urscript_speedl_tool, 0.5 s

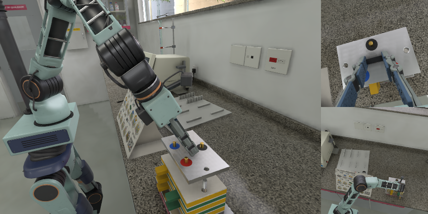R 52 282 388, 45 88 17, 33 1 -94, 35. Base. Camera 498, -3 41 91, 100 7 0

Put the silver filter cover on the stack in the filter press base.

speedl(in_tool([-0.039, 0.016, 0.042, 0.00, 0.00, 0.00]), a=5)
rq_move(218)
set_base([0.000, 0.000, 0.000])
